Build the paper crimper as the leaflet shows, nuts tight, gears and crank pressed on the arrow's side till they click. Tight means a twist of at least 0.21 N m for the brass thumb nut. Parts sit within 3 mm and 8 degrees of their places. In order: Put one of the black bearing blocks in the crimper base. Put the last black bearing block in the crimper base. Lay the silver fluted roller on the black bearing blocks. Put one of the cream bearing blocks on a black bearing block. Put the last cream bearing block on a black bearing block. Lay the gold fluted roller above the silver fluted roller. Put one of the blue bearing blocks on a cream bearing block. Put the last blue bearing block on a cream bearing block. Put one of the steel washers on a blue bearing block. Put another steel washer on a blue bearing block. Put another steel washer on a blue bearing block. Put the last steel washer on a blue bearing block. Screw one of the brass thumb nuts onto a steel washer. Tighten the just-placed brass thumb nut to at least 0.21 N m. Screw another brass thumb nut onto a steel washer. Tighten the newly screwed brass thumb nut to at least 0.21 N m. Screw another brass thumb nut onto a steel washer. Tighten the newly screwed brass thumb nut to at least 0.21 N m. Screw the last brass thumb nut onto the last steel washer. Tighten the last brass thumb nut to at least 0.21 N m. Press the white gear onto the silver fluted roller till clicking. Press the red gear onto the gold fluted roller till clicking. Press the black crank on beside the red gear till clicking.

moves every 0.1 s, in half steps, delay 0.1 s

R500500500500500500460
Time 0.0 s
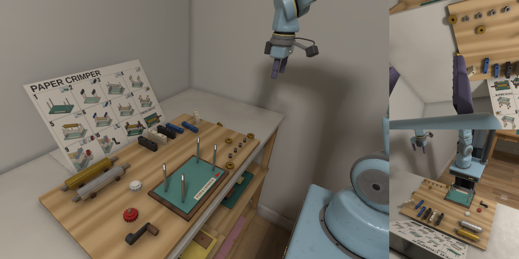C531 R567550410500600500441500420072e594472339

R488506501502488502460
R469516506504468502460
R447530510506444504500
R427542512508422507500
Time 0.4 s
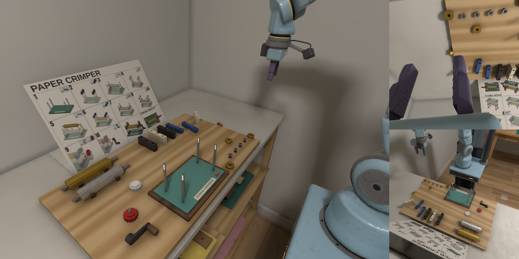C531 R562553411499600502455501411039e593472340

R415548512512410507500
R413548513514408507500
R411548513516406505500
R411550515518406503500
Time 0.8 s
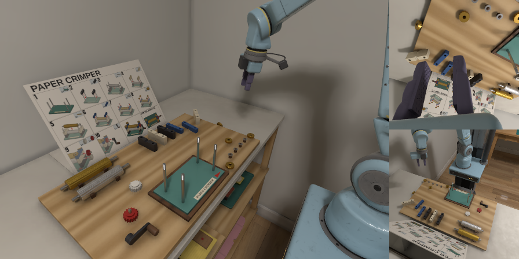C531 R544563414491599506519508402030e588474348

R411550515520406504500
R411550515520406502500
R411548513522406500500
R411548513524408500500
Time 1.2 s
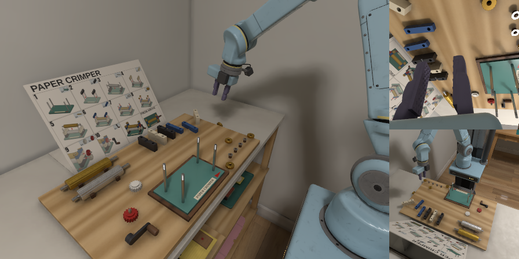C531 R525573417484598512577519439030e581480359

R411548513526408498500
R411550515528408496500
R409550515530408496500
R411548515533408494500
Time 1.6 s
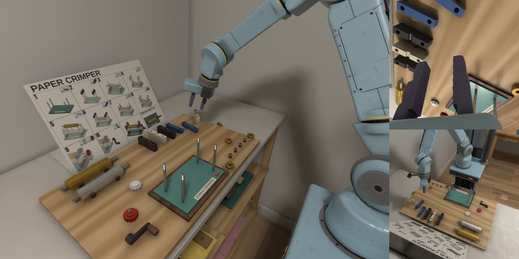C531 R506584420477596517597522506030e573488371

R413548513533410492500
R413548513535414493500
R427540512531428494500
R447530508523446494500
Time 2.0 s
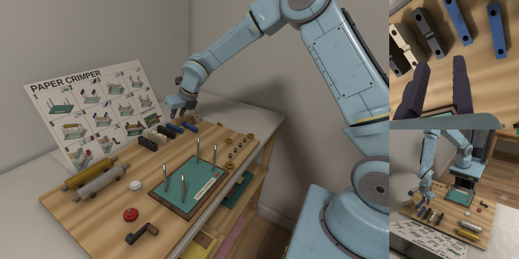C531 R487594423469593522573508568030e563499381

R471516506514470497500
R486506503506488498500
hold
hold
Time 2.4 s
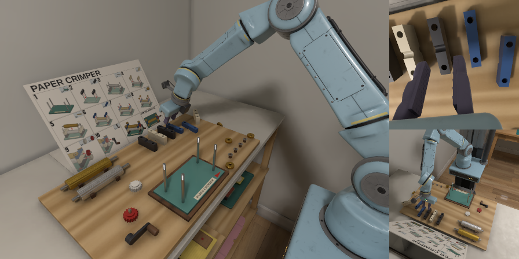C531 R481597424467591524558499581030e559504384

R502502498
R507512486
R512524475
R512534473500500502500
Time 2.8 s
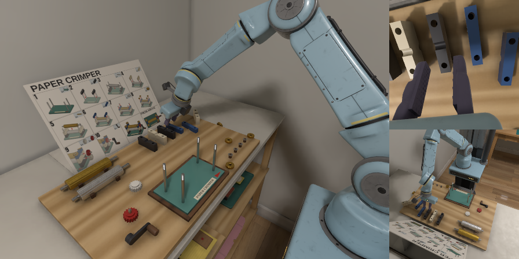C531 R482599422467591524558500581030e558504383

R510540481
R505544490
R500540496
R498530498
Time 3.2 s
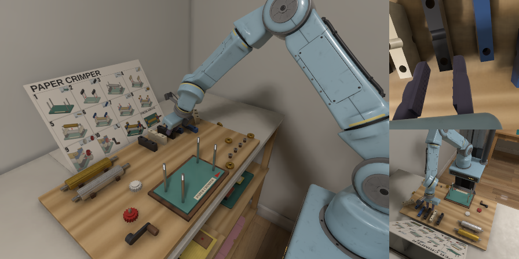C531 R484608419467591524559500581030e555505382

R498520496
hold
hold
R500500502
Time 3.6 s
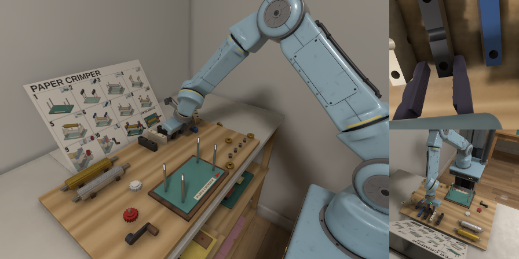C531 R484611418466591524558500581030e552507382

R500500500500500500470
R500500500
hold
hold
hold
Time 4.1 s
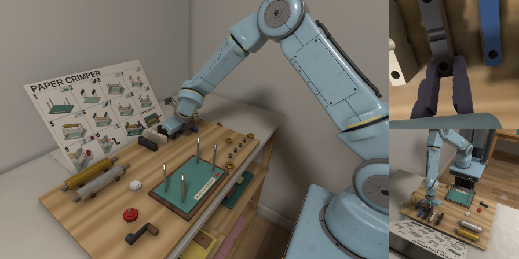C531 R484611418466591524558500581016e552507382

hold
hold
hold
R500482500494510500500
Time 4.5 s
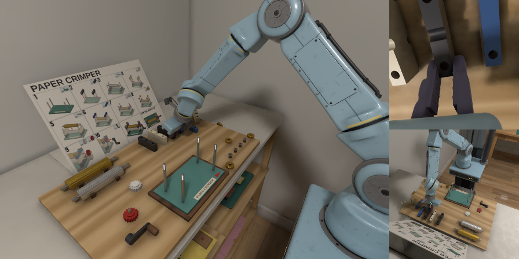C531 R484611418466591524558500581015e552507382

R502462498488524499500
R505452492476550500500
R509454485466574499500
R514458477462588495500
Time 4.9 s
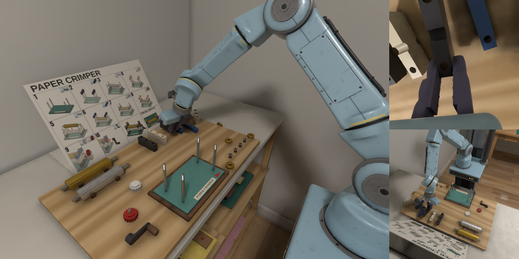C531 R484603417472594520578510561015e555504381

R516460469464592493500
R519466463469592492500
R521468461473594488500
R523470456477594484500
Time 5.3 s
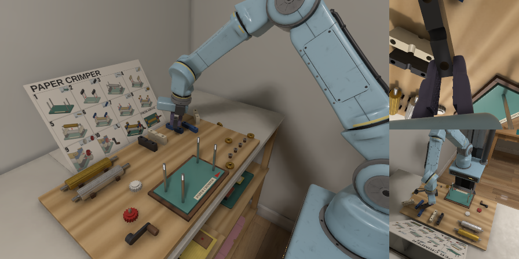C531 R488595410488599509599513493015e554500375

R524472452479594482500
R526474450483596481500
R528474450488598477500
R528474448492596473500
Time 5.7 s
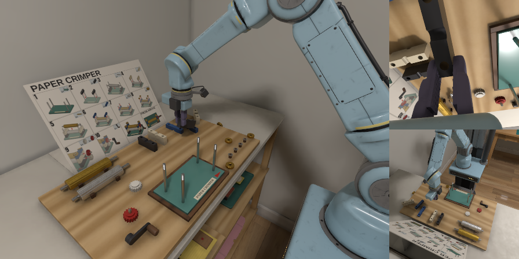C531 R494589400503600497570496428015e551496366

R528474450494594471500
R528474450498594470500
R528474450503594466500
R528474448505590462500
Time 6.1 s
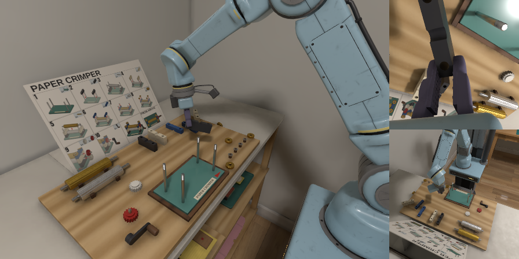C531 R500583389518597486503486401015e548493357

R526476452507586462500
R521482463508566469500
R516486473506546476500
R509494487503524486500
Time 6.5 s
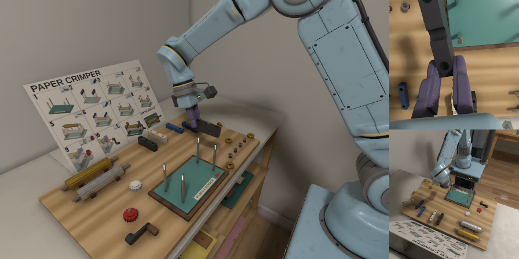C531 R504579379531592477447497415015e546491349

hold
hold
hold
R499510492
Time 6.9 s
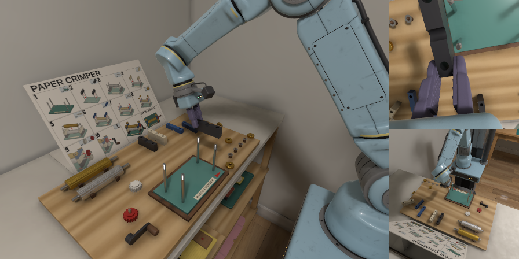C531 R505578378533591476441499419015e545491348

R497518484
R497520482502500498500
R499518486
R499518492
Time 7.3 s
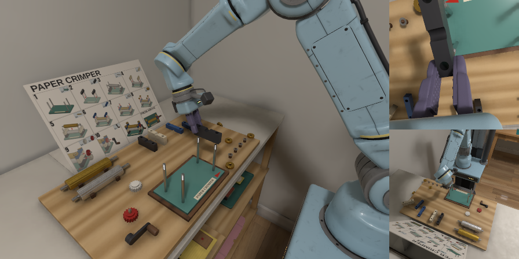C531 R505582375533591477441501419015e544492347

R500516498
hold
R500502500
hold
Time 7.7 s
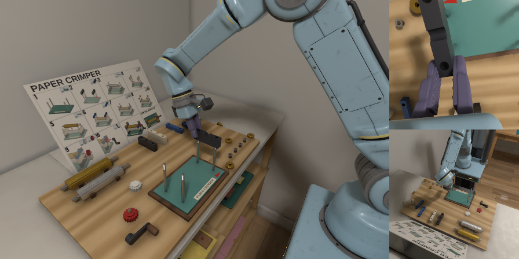C531 R505584375533591477441501419015e543493347

hold
R500516500
R500534500
R500550502
R500556500
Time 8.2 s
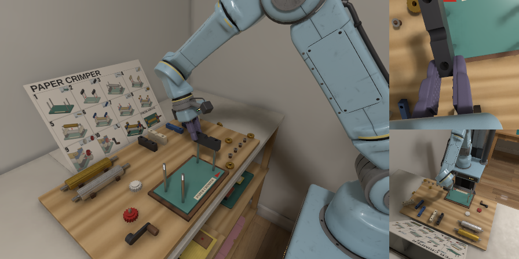C531 R505588375533591477441501419015e542494348

R500560500
R500558500
R500552500
R500544500
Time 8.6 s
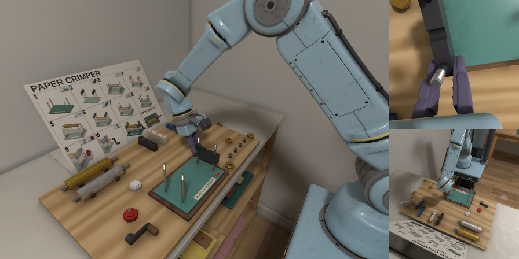C531 R505600375533591477441501419015e536499351

R502532500
R500518500
R500506500
R500502500500500500500
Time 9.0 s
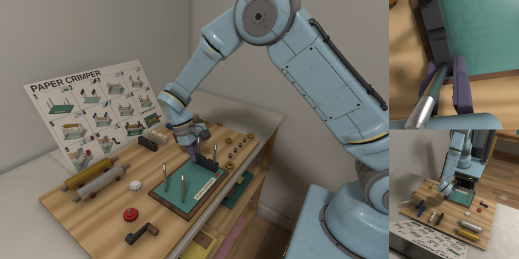C531 R505607375533591476441501419015e533503352

hold
hold
R500502500500500502513
hold
hold
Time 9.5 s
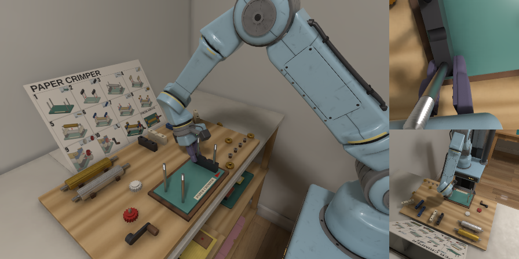C531 R505608375533591476441500419015e533503353

hold
hold
hold
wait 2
R498486498
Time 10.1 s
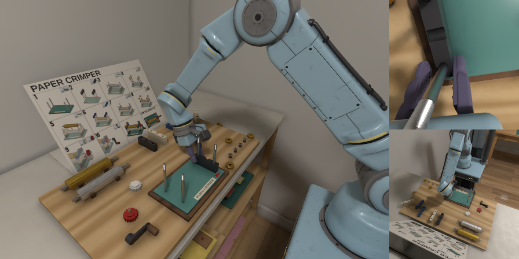C531 R505608375533591476441500419028e533503353

R498472498
R498454498
R498440500
R500432500
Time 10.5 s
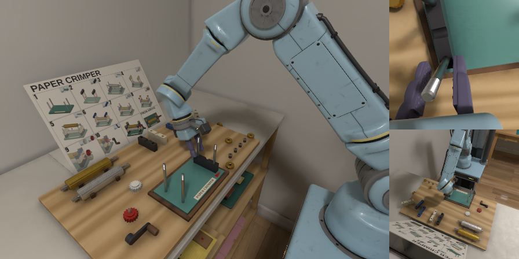C531 R504601374533591476441500419028e536500351

R498434500500500500503
R483446507500500500503
R463462517
R435492531
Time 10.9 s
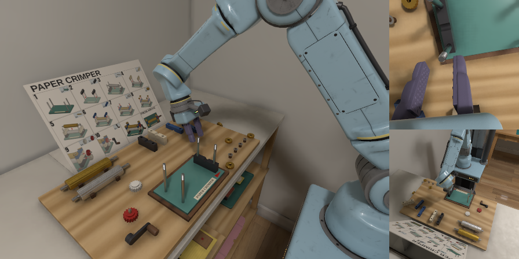C531 R502588375532592476441500419031e541495349

R415516540
R404530543
R406532543
R413532541
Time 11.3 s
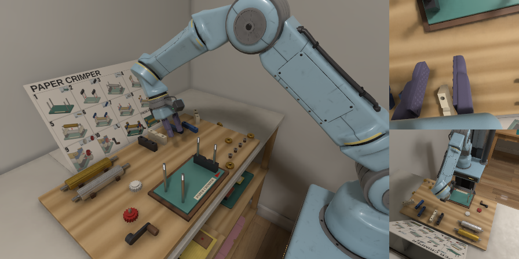C531 R484590384533591476441500419031e531507354

R421530538
R435524531
R456518521
R473512514
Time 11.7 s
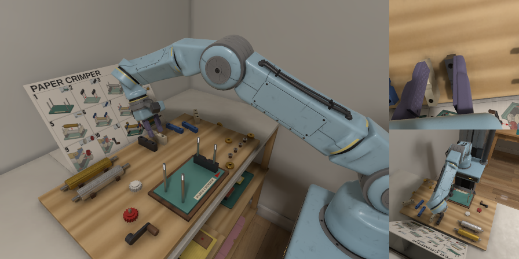C531 R468596391533591476441500419031e519527361

R477508512500500500500
R477508512
R477508512
R477508512
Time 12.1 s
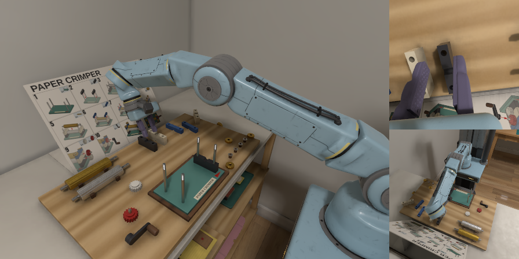C531 R463597394533591476441500419031e516538364

R477510512
R481508509
R490506503e491572515
Re495536508
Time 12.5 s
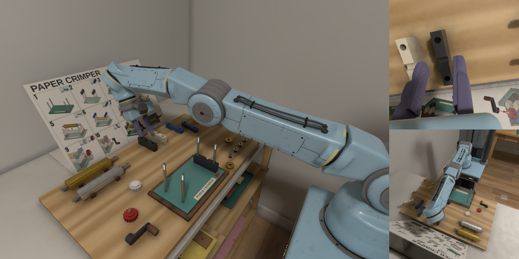C531 R459599396533591476441500419031e513554367

hold
hold
hold
R500500502498490506500e503458492
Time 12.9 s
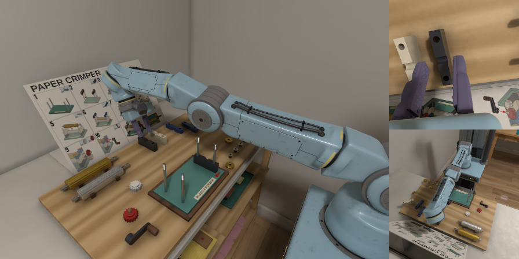C531 R458599396533591476441500419031e513559368

R502500502495480510500
R504498500495476512500
R504502502497464516500
R506502506494446524500
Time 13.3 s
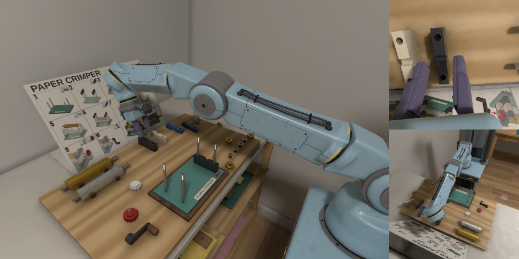C531 R459599396530593478454494411031e514549366

R508500507494434530500
R507502509496422532500
R508500507498414532500
R509500509500410532500
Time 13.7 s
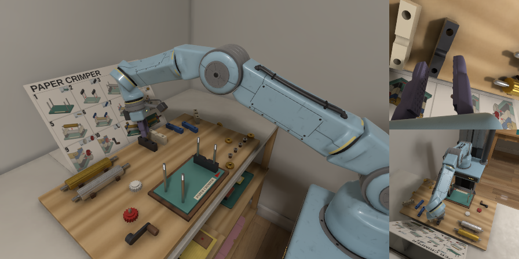C531 R461600397519597487508485401031e519532365

R509500511504408530500
R509500509508408527500e547448520
R509502509510408523500
R511500511514406521500
